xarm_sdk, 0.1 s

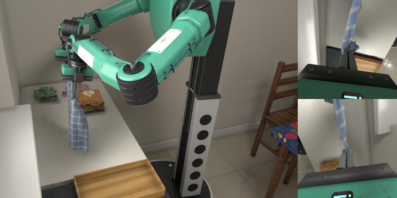R 545 19 1083, 15 16 -98, 98 13 17, 2. L 518 188 1081, 17 2 -99, -97 -15 -17, 2. Base. Camera 501 1206 1633, -24 -84 -49, -97 23 7
right.set_servo_cartesian([545.3, 18.6, 1083.0, 169.9, -7.7, 99.1])
right.set_gripper_position(14)
left.set_servo_cartesian([517.9, 188.2, 1081.4, -170.4, -0.1, -81.4])
left.set_gripper_position(17)
base.move(0.0, 0.0, 0.0)

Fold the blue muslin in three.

right.set_servo_cartesian([545.9, 18.3, 1083.1, 169.8, -7.9, 99.0])
right.set_gripper_position(0)
left.set_servo_cartesian([518.0, 189.0, 1080.9, -170.4, 0.2, -82.4])
left.set_gripper_position(2)
